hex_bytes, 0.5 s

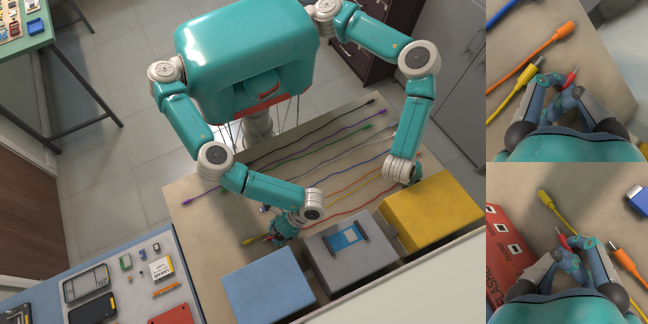R -33 1010 238, -55 81 -20, 76 58 28, 0, tips 0 24 80, 9 0 122, 0 -5 96, -11 0 122. L 434 1011 433, 50 82 28, 72 -57 40, 0, tips 0 -24 80, 10 0 121, 0 5 96, -9 0 121. Base. Camera 1021, -11 89 45, 99 13 0

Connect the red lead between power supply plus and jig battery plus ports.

800800800800800800FFF8008008007B38007CD8008008008587E67BB800800800800800800FFF800800800800800800800800800800800800800800800
